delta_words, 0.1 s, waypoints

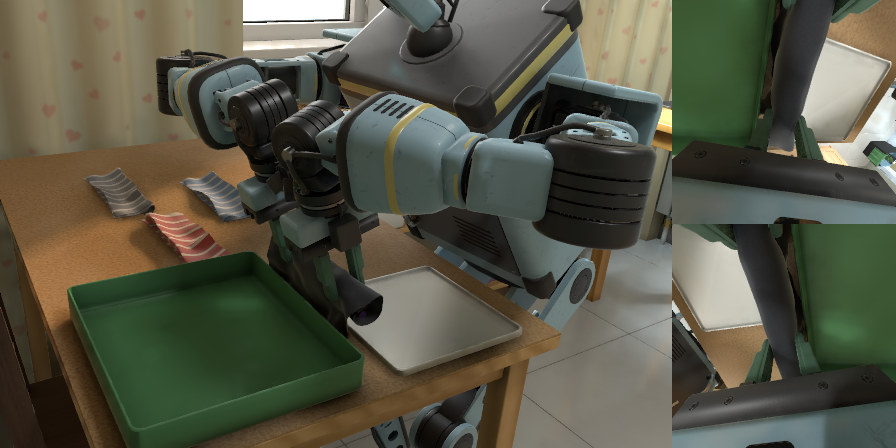R -34 415 868, 24 96 13, -82 27 -51, 30. L 31 417 767, 23 96 13, 82 -26 50, 30. Base. Camera 506, 2 40 92, 100 -5 0

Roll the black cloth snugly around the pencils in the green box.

R left 12 down 5 near 7 tipnear 1 tipleft 2 close 1 L left 10 down 5 near 6 tipnear 1 tipleft 1 close 1 B500500500
